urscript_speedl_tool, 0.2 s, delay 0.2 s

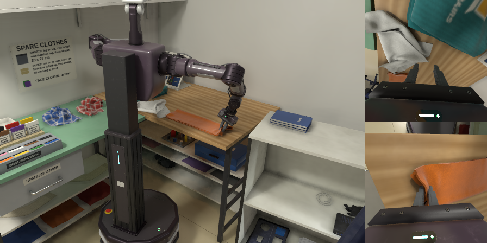R 256 833 1636, -25 94 21, -73 -33 60, 11. L -210 691 2101, 31 95 -3, 34 -8 94, 39. Base. Camera 1661, 1 43 90, 100 -2 0

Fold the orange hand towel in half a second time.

speedl(in_tool([-0.001, 0.055, -0.052, 0.10, 0.00, 0.00]), a=5) # right
rq_move(241) # right
speedl(in_tool([0.000, 0.000, 0.000, 0.00, 0.00, 0.00]), a=5) # left
rq_move(164) # left
set_base([0.000, 0.000, 0.00])
